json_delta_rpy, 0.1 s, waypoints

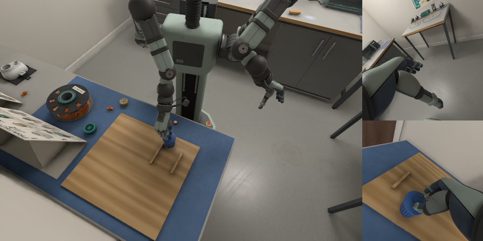R 482 -8 898, 8 28 -96, 96 -26 0, 6, tips 13 27 105, 13 55 105, 5 36 62, -8 34 56. L 330 380 1041, 25 16 -96, 54 -84 0, 81, tips 13 10 103, 18 -89 104, 3 -89 105, -11 -90 102. Base. Camera 900 116 1631, -57 -10 -82, -20 98 2

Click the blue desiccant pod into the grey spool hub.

{"right": {"position": {"x": 0.3, "y": 0.1, "z": -0.2}, "grip": 0.00, "thumb": {"thumb_x": 1.0, "thumb_y": 12.0, "thumb_z": -4.0}, "index": {"index_x": 2.0, "index_y": -11.0, "index_z": -3.0}, "middle": {"middle_x": 0.0, "middle_y": 0.0, "middle_z": -2.0}, "ring": {"ring_x": 0.0, "ring_y": 0.0, "ring_z": -2.0}}, "left": {"position": {"x": 0.3, "y": 0.3, "z": -0.2}, "rotation": {"roll": 0.1, "pitch": -0.1, "yaw": 0.0}}, "base": {"forward": 0.1, "left": -0.4, "turn_left": 0.0}}
